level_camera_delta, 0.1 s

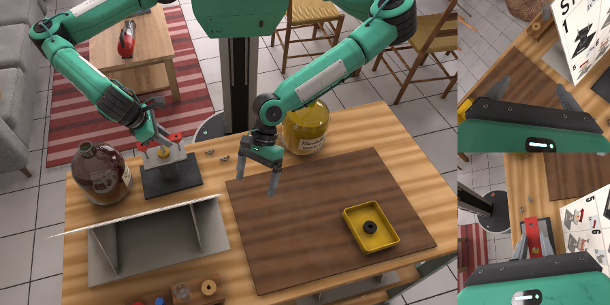R -216 775 624, 46 88 13, 29 0 -96, 26. L 43 775 463, -17 84 -52, -73 25 64, 100. Base. Camera 975, -3 81 59, 100 4 0

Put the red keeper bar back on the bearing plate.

R501510500500500500475 L500500500 B500500500
